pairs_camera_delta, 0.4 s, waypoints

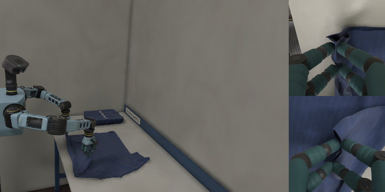R -372 387 1693, -9 96 27, -69 14 -71, 0, tips 18 -3 130, 19 13 130, -19 -1 129, -19 -12 130. L -638 287 2057, -9 96 27, 93 -2 38, 0, tips 18 6 132, 19 -9 133, -19 -5 133, -19 10 132. Base. Camera 1750, 9 -96 -27

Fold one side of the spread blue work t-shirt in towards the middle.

R: position x=+17 y=-20 z=+1 thumb thumb_x=+0 thumb_y=+15 thumb_z=-9 index index_x=+0 index_y=-24 index_z=-12 middle middle_x=+0 middle_y=-21 middle_z=-14 ring ring_x=+0 ring_y=+23 ring_z=-12 | L: position x=+19 y=-9 z=+5 rotation rx=+0.1 ry=+0.0 rz=+0.0 grip=+1 thumb thumb_x=+0 thumb_y=-18 thumb_z=-8 index index_x=+0 index_y=+25 index_z=-13 middle middle_x=+0 middle_y=+23 middle_z=-13 ring ring_x=+0 ring_y=-23 ring_z=-12 | base forward=+0 left=+0 turn_left=+0.0
